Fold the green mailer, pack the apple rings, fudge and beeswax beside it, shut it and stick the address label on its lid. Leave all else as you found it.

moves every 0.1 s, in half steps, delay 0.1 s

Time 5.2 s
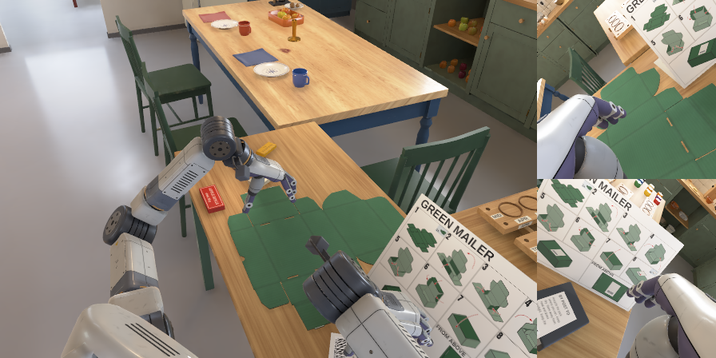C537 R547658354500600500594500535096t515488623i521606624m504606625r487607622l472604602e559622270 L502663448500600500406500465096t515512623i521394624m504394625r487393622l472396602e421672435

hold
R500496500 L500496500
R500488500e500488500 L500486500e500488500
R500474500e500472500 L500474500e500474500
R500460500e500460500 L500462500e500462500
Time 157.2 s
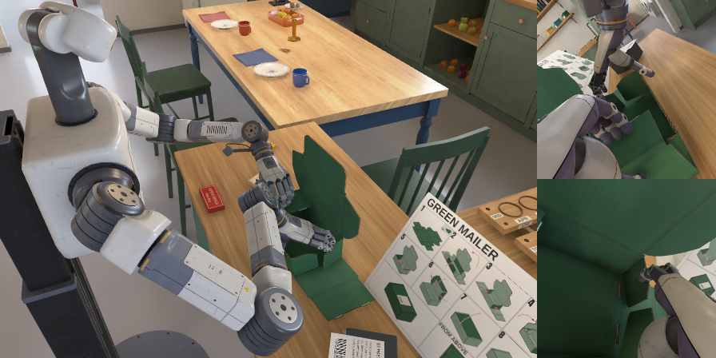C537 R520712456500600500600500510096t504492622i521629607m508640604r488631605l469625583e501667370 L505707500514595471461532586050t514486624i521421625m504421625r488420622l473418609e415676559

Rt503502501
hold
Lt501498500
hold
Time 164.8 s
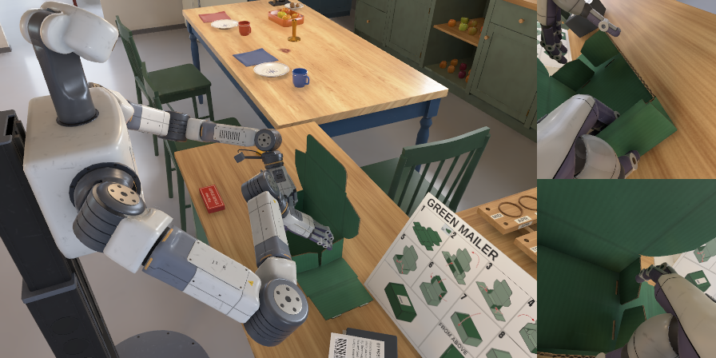C537 R518704457494600498600506506096t530494624i522627609m514636607r488631605l469625583e504665374 L508720506501600500466501594004t517460622i520441625m504442625r488438621l473442608e426672557

R460448518507476475500 L482502495501504502500t502475488i500519492m501509496r500502499
R456462519505474472500 L474502491501506502500t502474487i499520492r500503499
R460470518506476473500 L471502489500508500500
R471478513505482482500 L476502491500506500500t501472485i497521491m500509496
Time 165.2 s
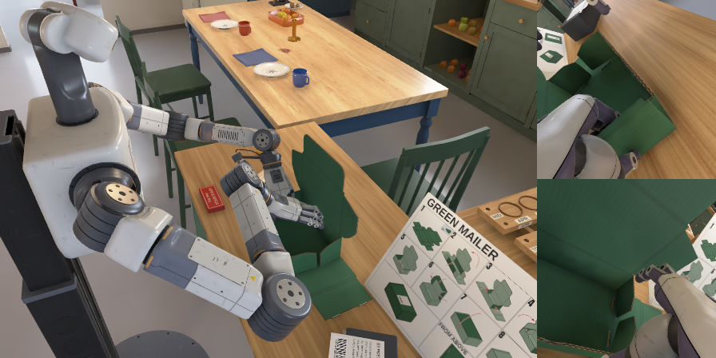C537 R511694460511599502597488522096t528495625i523627609m514636607r488631605l469625583e505663375 L504720505500600500469500595003t518460622i522441626m504443625r488441620l473442608e423673558

hold
Lt502470483i500524489m500511495r500501500
R502502499500500500500
Lt504468482i503526488r500501500
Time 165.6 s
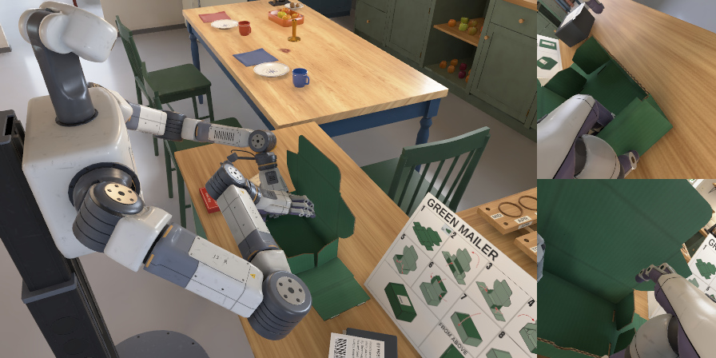C537 R509692462517598505595483527096t528495625i523627609m514636607r488631605l469625583e506663375 L502720505500600500471500596003t516459622i518441626m503443625r488442620l473442608e422673559

hold
Rt501500500
Rt511510501i499504498m501498502
Rt539535493i501506496m499502501r499503499l499500500
Rt549563476i503512493m495514495r498506498l497499501
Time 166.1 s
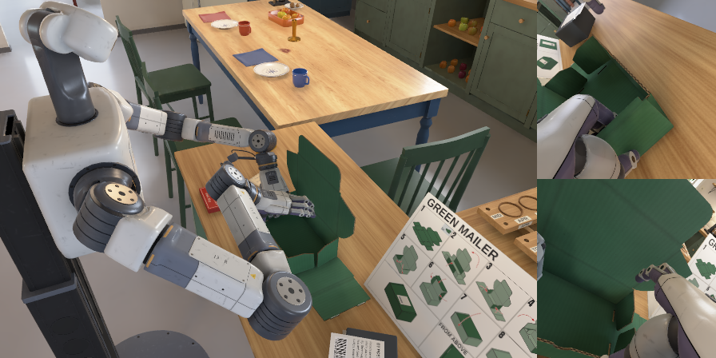C537 R509692462517598505595482527096t535500625i523628609m513636608r488631605l469625583e506663375 L502720505500600500471500596003t516459622i519441626m503443625r488443620l473442608e423673559

Rt530581459i503514489m496514496r496511495l494498502
Rt491576457m492512495r496510494l492498501
hold
Rt482520490m496500501r499500500
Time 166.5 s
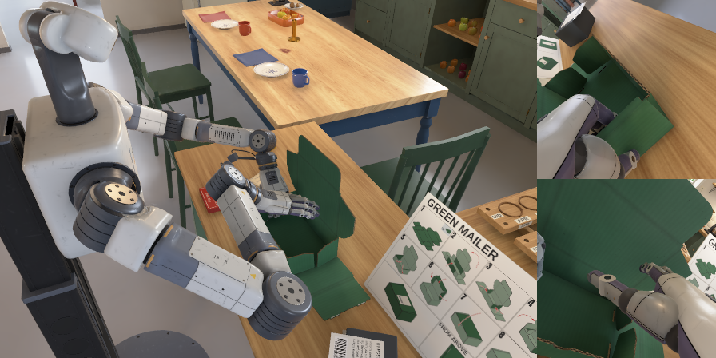C537 R509692462517598505595482527041t572591581i526642598m507653602r483643599l462623585e506663375 L502720505500600500471500596003t516460622i519441626m503443625r488443620l473442608e423673559

Rt492503500i497490511m499491508r500497503l499500500 Lt502468482r500501500
Rt495488509i491461527m499451523r501478516l500493507
Rt489473512i490428529m500407504r504427515l505458520
Rt479461508i495424516m502408470r506404479l514424501
